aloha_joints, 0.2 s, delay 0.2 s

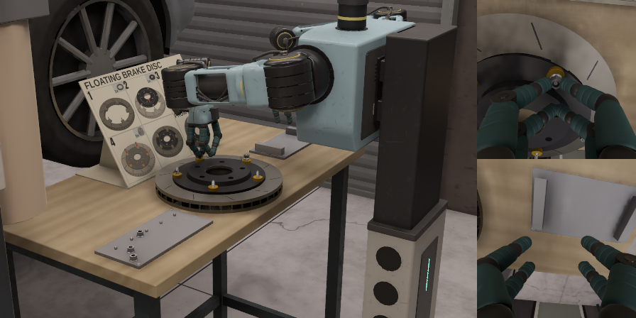R joints 93 78 -99 119 -90 89 -58, 382 -324 968, -10 -2 -99, 17 -99 0, 59, tips 19 -37 131, 19 38 131, -19 37 131, -19 -37 131. L joints 80 1 -91 64 87 -87 157, 478 -50 918, -10 0 -100, 6 -100 0, 6, tips 19 10 129, 19 -12 130, -19 -4 128, -19 5 128. Torso joints 734. Base. Camera -565 1375 1546, 52 -78 -35, -84 -55 0
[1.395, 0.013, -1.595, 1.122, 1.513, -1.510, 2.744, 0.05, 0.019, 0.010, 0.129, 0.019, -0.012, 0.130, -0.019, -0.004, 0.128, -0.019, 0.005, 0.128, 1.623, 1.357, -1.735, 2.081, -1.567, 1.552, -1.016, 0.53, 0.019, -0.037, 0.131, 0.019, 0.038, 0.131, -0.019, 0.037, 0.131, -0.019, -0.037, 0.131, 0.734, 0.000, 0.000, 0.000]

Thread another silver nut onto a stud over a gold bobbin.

[1.390, 0.016, -1.597, 1.124, 1.509, -1.504, 2.745, 0.00, 0.018, -0.012, 0.117, 0.021, 0.025, 0.103, -0.019, 0.025, 0.105, -0.019, -0.025, 0.106, 1.623, 1.357, -1.735, 2.081, -1.567, 1.552, -1.017, 0.52, 0.019, -0.037, 0.131, 0.019, 0.038, 0.131, -0.019, 0.038, 0.131, -0.019, -0.037, 0.131, 0.734, 0.000, 0.000, 0.000]
